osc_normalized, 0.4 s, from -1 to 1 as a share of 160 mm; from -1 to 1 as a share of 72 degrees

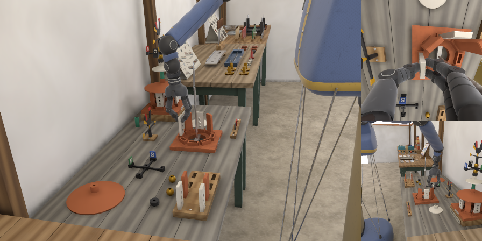R 673 -360 127, -8 1 -100, -99 10 8, 6, tips 0 -14 176, 15 15 178, -15 15 178. Base. Camera 327 1248 784, 19 -91 -38, -98 -18 -6

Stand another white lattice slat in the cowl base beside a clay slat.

[-0.002, 0.000, -0.040, 0.000, 0.000, 0.000, 1.00, 0.000, 0.000, 0.000, 0.000, 0.000, 0.000, 0.000, 0.000, 0.000, 0.000, 0.000, 0.000]
